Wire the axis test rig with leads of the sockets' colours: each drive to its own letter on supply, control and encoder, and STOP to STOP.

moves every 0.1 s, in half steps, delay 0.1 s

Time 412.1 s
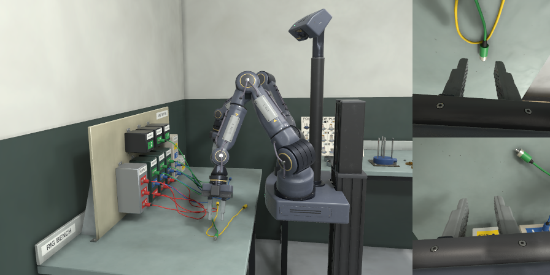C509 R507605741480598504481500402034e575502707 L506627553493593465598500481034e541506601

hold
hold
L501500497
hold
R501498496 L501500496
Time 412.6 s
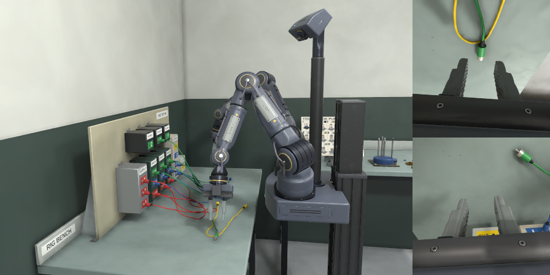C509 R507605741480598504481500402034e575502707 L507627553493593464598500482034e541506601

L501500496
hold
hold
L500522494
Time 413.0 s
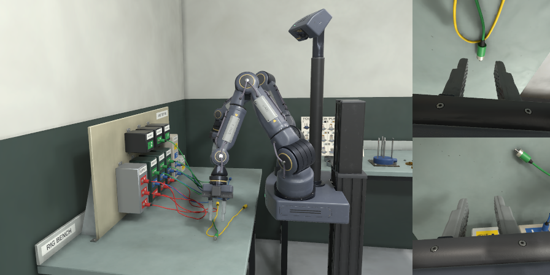C509 R507605741480598504481500402034e575502706 L507627552493593465598500482034e541506601

L500544487
R499498498 L499550484
L499544484
L500538485
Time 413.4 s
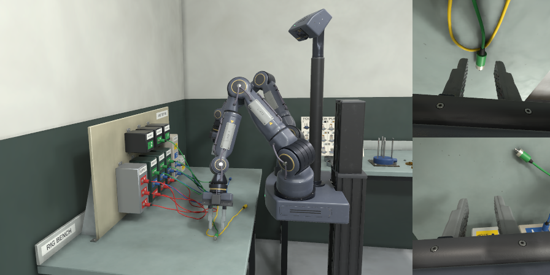C509 R507605741480598504481500402034e575502706 L506637549493593464598500482034e531512599

L498532488
L500518492
hold
L501506496500502500466
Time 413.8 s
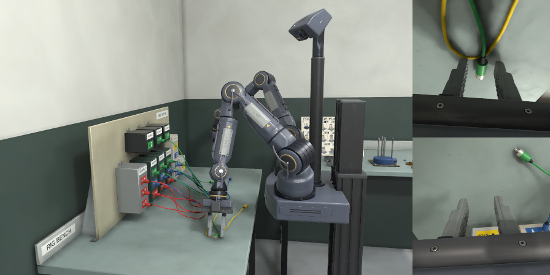C509 R507605741479598504481500402034e575502706 L506641548493593465598501481034e527515597

hold
hold
hold
hold
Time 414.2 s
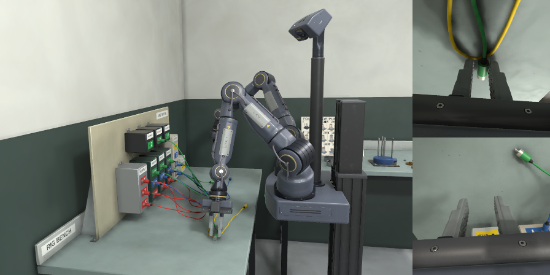C509 R507605741480598504481500402034e575502707 L505641548491593465598502480014e527515597

hold
hold
hold
hold
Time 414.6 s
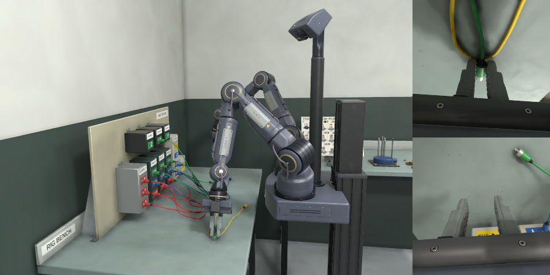C509 R507605741480598504481500402034e575502707 L505641548491593465598502480013e527515597

hold
hold
hold
hold
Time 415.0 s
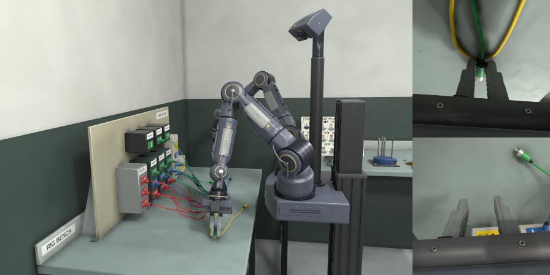C509 R507605741480598504481500402034e575502706 L505641548491593465598502480013e527515597

hold
hold
hold
hold
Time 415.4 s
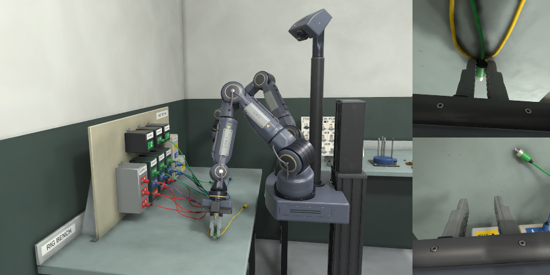C509 R507605741480598504481500402034e575502706 L505641548491593465598502480013e527515597

hold
hold
hold
hold
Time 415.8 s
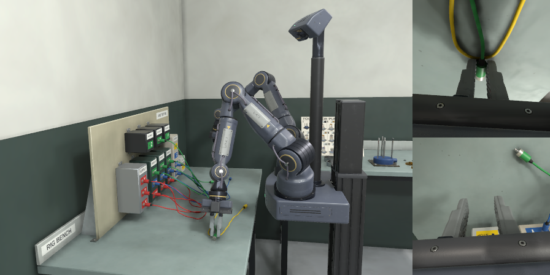C509 R507605741480598504481500402034e575502706 L505641548491593465598502480013e527515597

hold
hold
hold
hold
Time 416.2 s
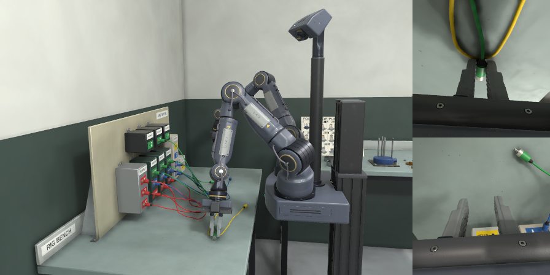C509 R507605741480598504481500402034e575502706 L505641548491593465598502480013e527515597

hold
hold
hold
hold
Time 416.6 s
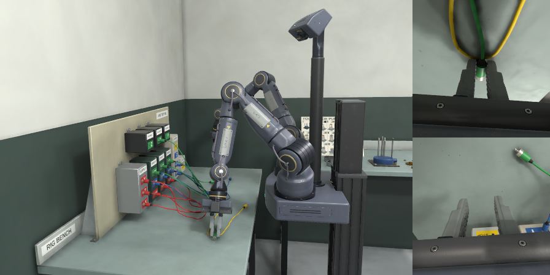C509 R507605741480598504481500402034e575502706 L505641548491593465598502480013e527515597

hold
hold
hold
L504468501501512497500
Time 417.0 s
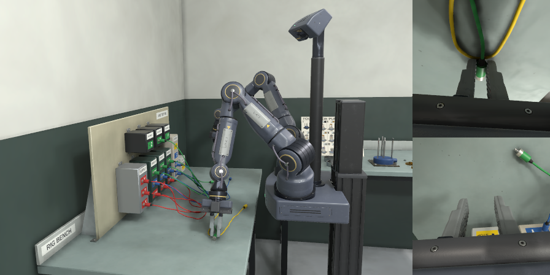C509 R507605741480598504481500402034e575502706 L505641548491593465598502480013e527515597

L501430504500526500500
L493398517501538504500
L486382529502544506500
L476378539502546506500
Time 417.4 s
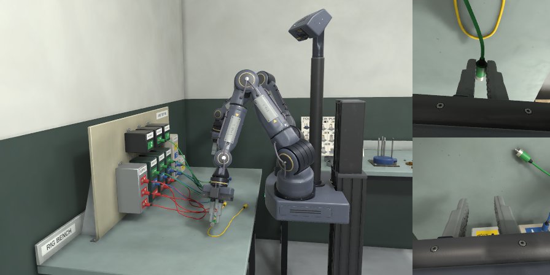C509 R507605741480598504481500402034e575502706 L504625551483593468592503460013e539504594

L468380546502548506500
L455394556504548505500
L441408565504546505500
L423420570503542503500
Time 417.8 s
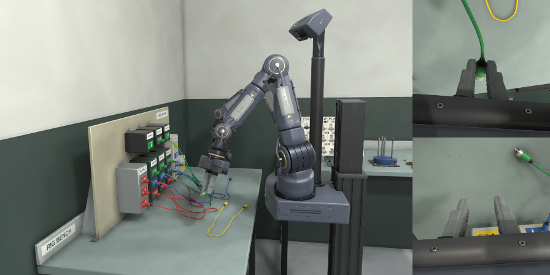C509 R507605741480598504481500402034e575502707 L494598564469593481569508428013e567489582

L415432577503540503500
L412442580506540505500
L413446584506540505500
L422444587505542503500
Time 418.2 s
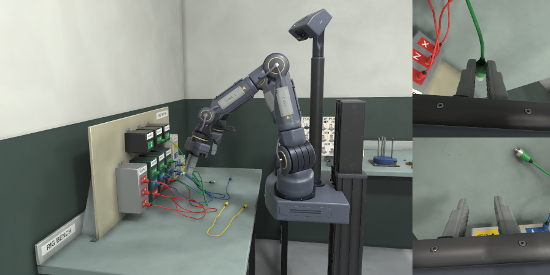C509 R507605741480598504481500402034e575502706 L477587579464593492548511413013e565489577

L432440592507546502500
L451432597509550503500
L464432599509554503500
L461444590507552502500
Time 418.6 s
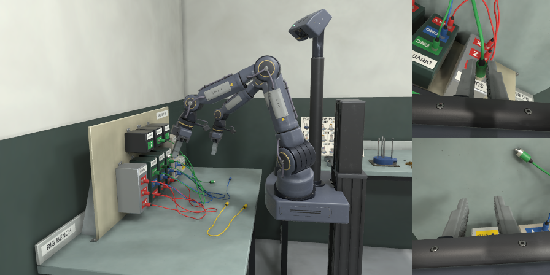C509 R507605741480598504481500402034e575502706 L464573600462592510514516402013e557490575

L451466570506546500500
L442490548506534500500
L443506526504522501500
L466508511503512501500
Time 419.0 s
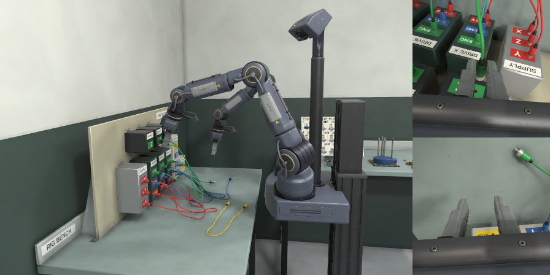C509 R507605741480598504481500402034e575502706 L451568615468592525483520404013e543497577

L490502501
hold
hold
hold
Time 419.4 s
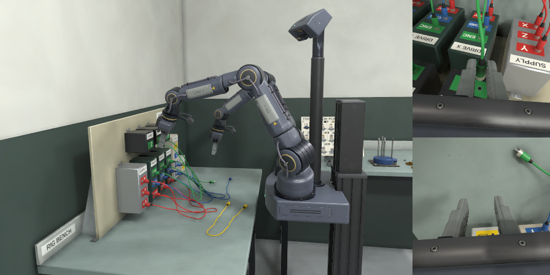C509 R507605741479598504481500402034e575502706 L449568615468591526481521404013e541497577

hold
hold
hold
hold
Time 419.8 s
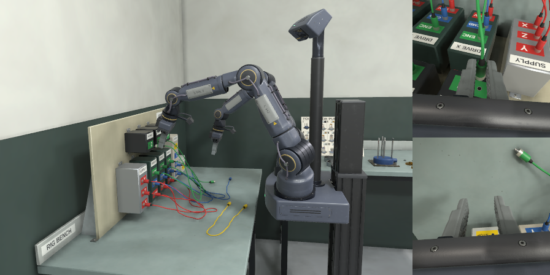C509 R507605741480598504481500402034e575502706 L449568615468591526481521404013e541497577

L487496500501498504500
L475494501502498506500
L473494502502498506500
L479496500
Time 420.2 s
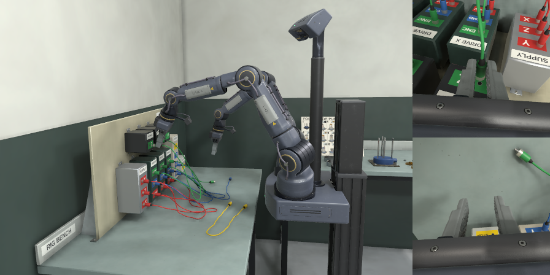C509 R507605741480598504481500402034e575502706 L446568616466590526481521404013e540498577

L484498501
L482498502
L478498503
L474500504
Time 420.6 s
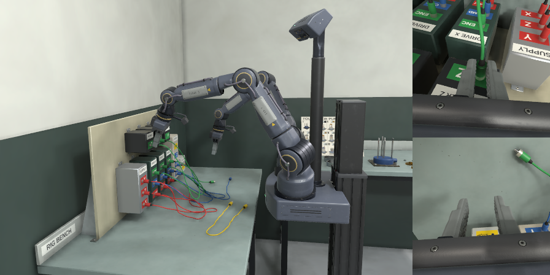C509 R508605741479598504481500402034e575502706 L443568616467591526482521404013e536501579

L476500503
hold
L494496500
L503496497
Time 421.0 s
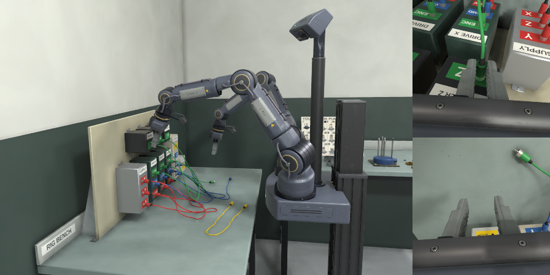C509 R507605741479598504481500402034e575502707 L442568616467591526482521404013e535502579

hold
L504496499
hold
hold
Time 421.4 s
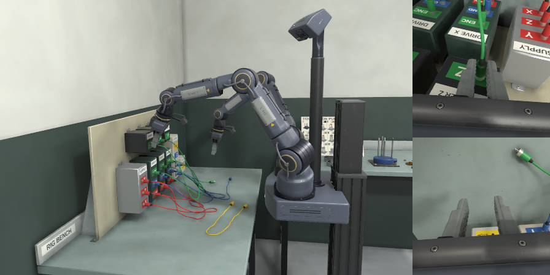C509 R507605741480598504481500402034e575502707 L442568616465590526482521404013e537500579

hold
hold
hold
hold
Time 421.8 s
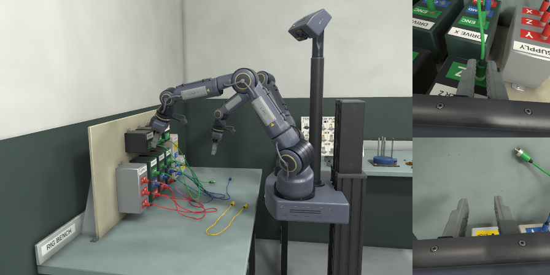C509 R507605741480598504481500402034e575502706 L442568616465590526482521404013e537500579

hold
hold
hold
hold
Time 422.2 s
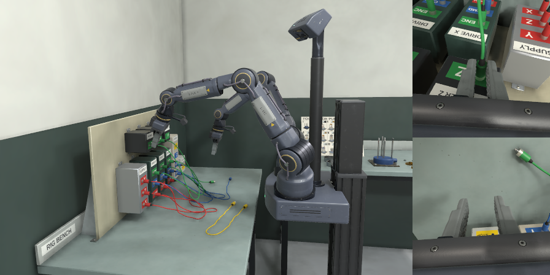C509 R507605741480598504481500402034e575502706 L442568616465590526482521404013e537500579

hold
hold
hold
hold
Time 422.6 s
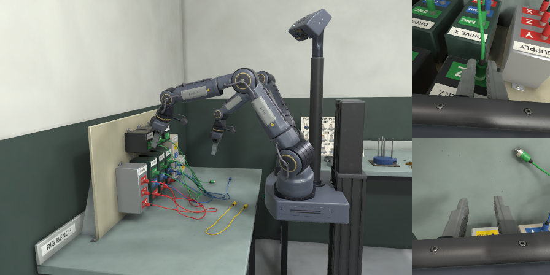C509 R507605741480598504481500402034e575502706 L442568616465590526482521404013e537500579

hold
hold
hold
hold
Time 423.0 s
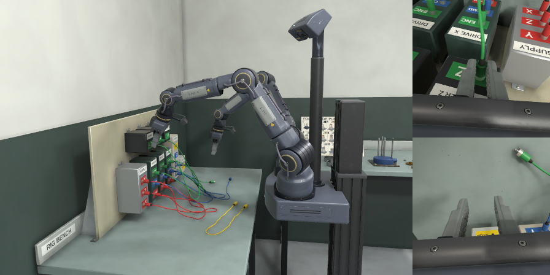C509 R507605741480598504481500402034e575502706 L442568616465590526482521404013e537500579

hold
hold
hold
hold
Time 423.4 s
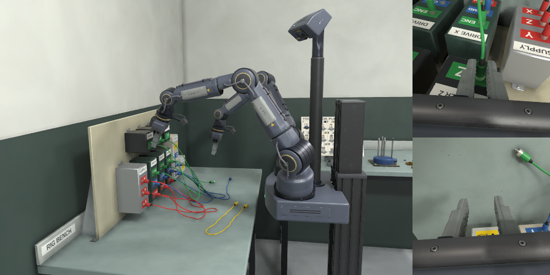C509 R507605741480598504481500402034e575502706 L442568616465590526482521404013e537500579

hold
hold
hold
hold
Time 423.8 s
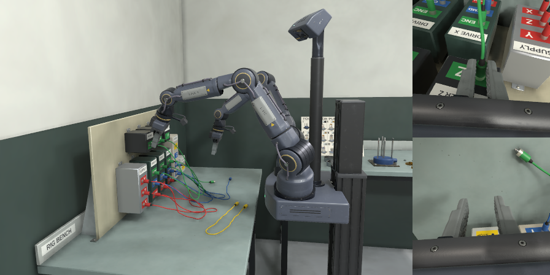C509 R507605741480598504481500402034e575502706 L442568616465590526482521404013e537500579

hold
hold
hold
hold
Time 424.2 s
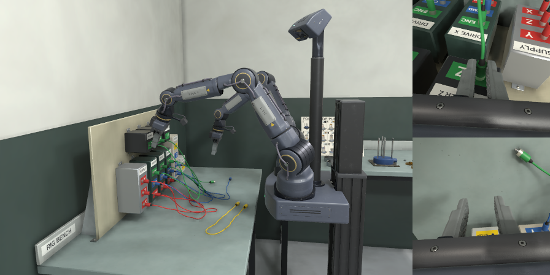C509 R507605741480598504481500402034e575502706 L442568616465590526482521404013e537500579

hold
hold
hold
hold
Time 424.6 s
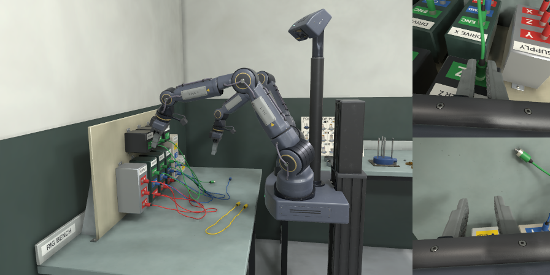C509 R507605741480598504481500402034e575502706 L442568616465590526482521404013e537500579

hold
hold
hold
hold
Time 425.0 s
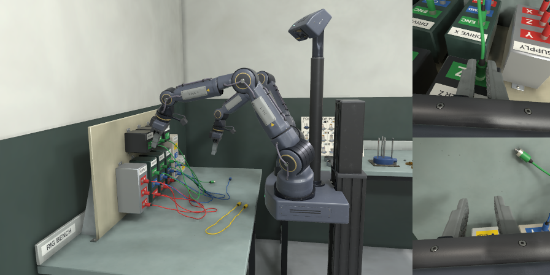C509 R507605741480598504481500402034e575502706 L442568616465590526482521404013e537500579

hold
hold
hold
hold
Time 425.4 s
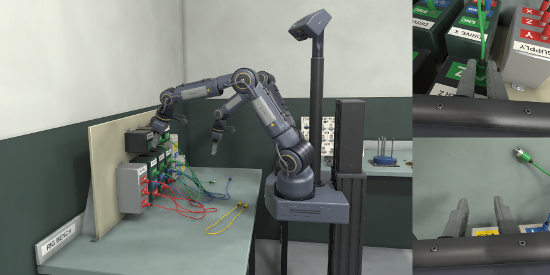C509 R507605741480598504481500402034e575502706 L442568616465590526482521404013e537500579

hold
hold
hold
hold
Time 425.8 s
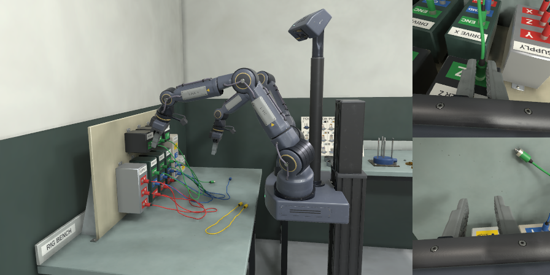C509 R507605741480598504481500402034e575502706 L442568616465590526482521404013e537500579

hold
hold
hold
hold
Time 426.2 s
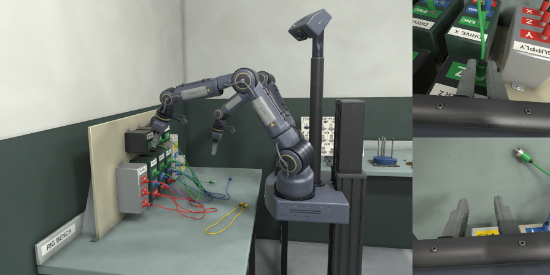C509 R507605741480598504481500402034e575502706 L442568616465590526482521404013e537500579

hold
hold
hold
hold
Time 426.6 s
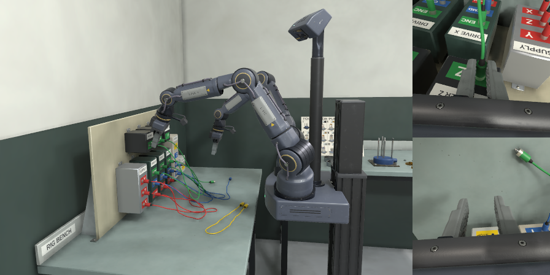C509 R507605741480598504481500402034e575502706 L442568616465590526482521404013e537500579

hold
hold
hold
hold
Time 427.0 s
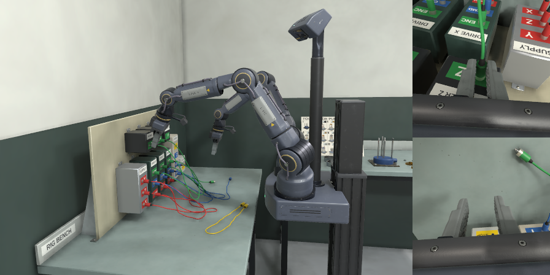C509 R507605741480598504481500402034e575502706 L442568616465590526482521404013e537500579

hold
hold
hold
hold
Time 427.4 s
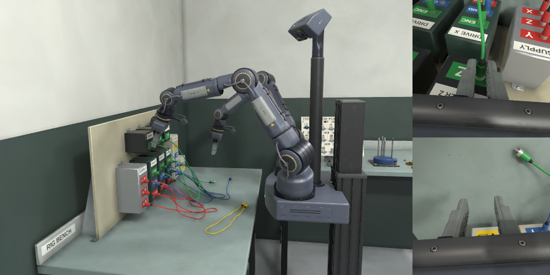C509 R507605741480598504481500402034e575502706 L442568616465590526482521404013e537500579

hold
hold
hold
hold
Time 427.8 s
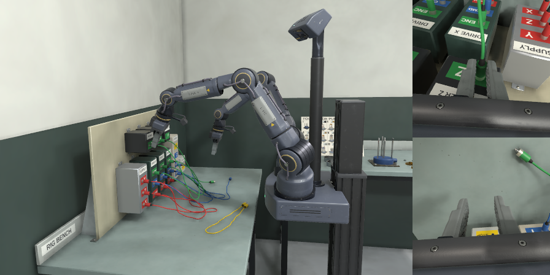C509 R507605741480598504481500402034e575502706 L442568616465590526482521404013e537500579

hold
L503496497500502500521
hold
hold
hold
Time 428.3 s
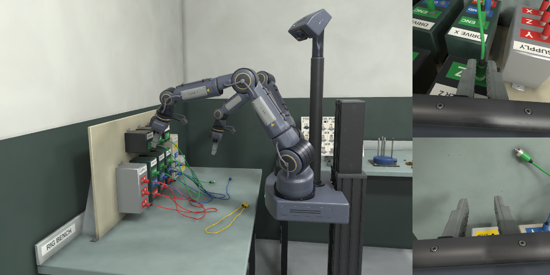C509 R507605741480598504481500402034e575502706 L442568616465590526481521404013e537500579

hold
hold
hold
hold
R494500494501512502500 L513486494
